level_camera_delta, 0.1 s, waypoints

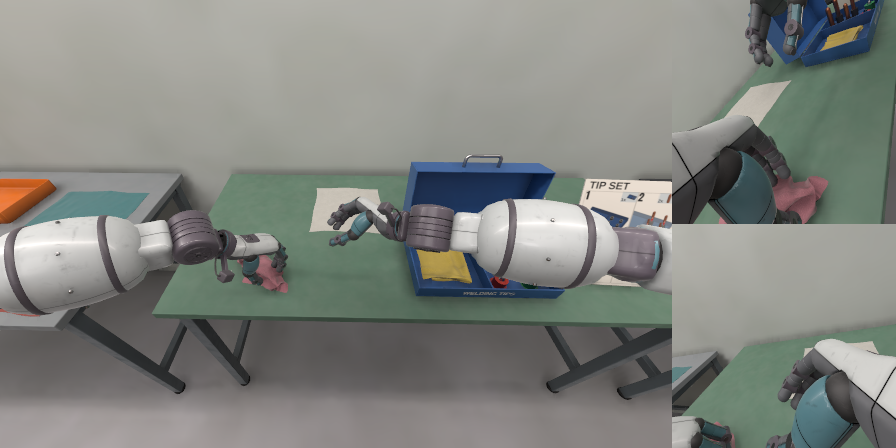R -1 474 465, -76 64 1, 0 0 100, 45, tips 21 25 153, 30 91 155, 6 91 154. L -188 587 415, 0 100 1, -67 1 -74, 42, tips 21 -27 153, 30 -89 154, 6 -89 154. Base. Head 0 44. Camera 645, 0 69 72, 100 0 0

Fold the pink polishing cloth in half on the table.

R501500500500500499499t500500500i500500500m500500501 L500514500500498499501t500500500i500500500m500500500 B500500500 E497500
